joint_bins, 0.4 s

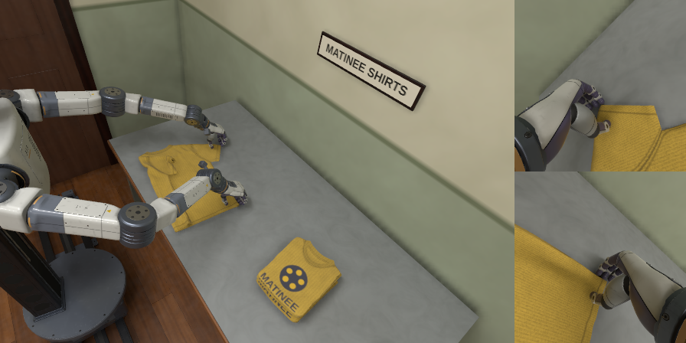R joints 80 30 -97 65 61 -46 45, 734 -191 21, 0 0 -100, 100 8 0, 37, tips 15 21 124, 21 72 125, 4 73 125, -12 73 122, -27 75 109. L joints 77 11 -90 33 62 -47 39, 801 156 21, 0 0 -100, -100 -9 0, 36, tips 15 -21 124, 21 -72 125, 4 -73 125, -13 -73 122, -28 -75 109. Torso joints 654. Base. Camera 391 -936 1026, 36 60 -71, 89 -44 8

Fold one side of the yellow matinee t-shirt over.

126 127 128 126 127 130 128 96 128 128 128 128 128 128 128 128 128 128 128 128 128 128 128 126 125 129 121 129 131 124 98 128 128 128 128 128 128 128 128 128 128 128 128 128 128 128 128 128 128 128
